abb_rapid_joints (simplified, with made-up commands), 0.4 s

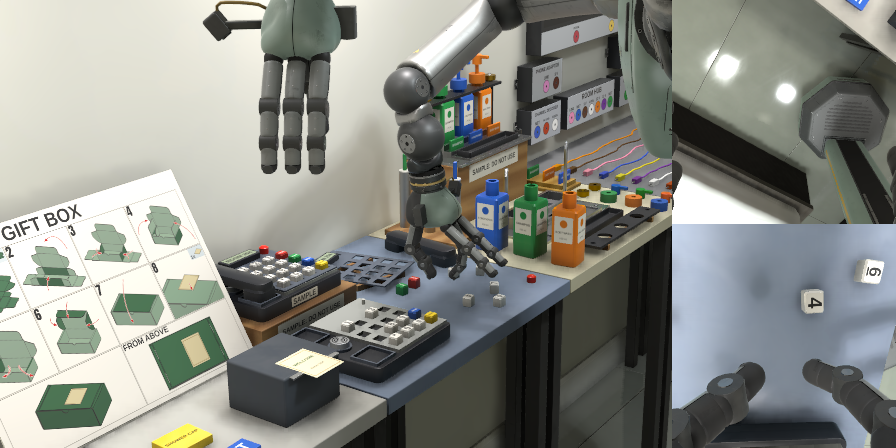R joints 77 52 -106 109 -73 -11 -15, 396 -281 73, -14 -3 -99, -94 33 12, 23, tips 0 -21 145, 23 99 132, 0 19 147, -23 100 132. L joints -18 138 21 102 -73 43 -145, 479 410 472, 0 0 -100, 0 -100 0, 126, tips 0 76 145, 23 -74 147, 0 -74 147, -23 -74 147. Torso joints 821. Base. Camera 262 1490 743, 16 -94 -31, -99 -16 -3
T_ROB_R: MoveAbsJ [76.5,52.0,-105.9,109.0,-73.2,-10.8,-14.7], v10, fine, tool0;
T_ROB_R: g_MoveTo 22.8;
T_ROB_R: Set_thumb [0.0,-21.1,144.9];
T_ROB_R: Set_index [23.0,99.4,132.1];
T_ROB_R: Set_middle [0.0,19.4,146.9];
T_ROB_R: Set_ring [-23.0,99.7,131.7];
T_ROB_L: MoveAbsJ [-18.0,138.2,20.7,101.8,-73.4,42.9,-144.8], v10, fine, tool0;
T_ROB_L: g_MoveTo 126.1;
T_ROB_L: Set_thumb [0.0,75.7,144.9];
T_ROB_L: Set_index [23.0,-74.1,146.5];
T_ROB_L: Set_middle [0.0,-74.1,146.5];
T_ROB_L: Set_ring [-23.0,-74.1,146.5];
Set_torso [821.1];
Set_base [0.0,0.0,0.0];

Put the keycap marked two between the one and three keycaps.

T_ROB_R: MoveAbsJ [76.5,64.3,-110.1,109.5,-72.7,-15.3,-34.3], v300, fine, tool0;
T_ROB_R: g_MoveTo 23.5;
T_ROB_R: Set_thumb [0.0,-21.7,144.9];
T_ROB_R: Set_index [23.0,101.8,129.5];
T_ROB_R: Set_middle [0.0,19.6,146.9];
T_ROB_R: Set_ring [-23.0,102.7,129.7];
T_ROB_L: MoveAbsJ [-18.1,138.2,20.8,101.8,-73.3,42.8,-144.7], v10, fine, tool0;
Set_base [0.0,0.1,0.0];
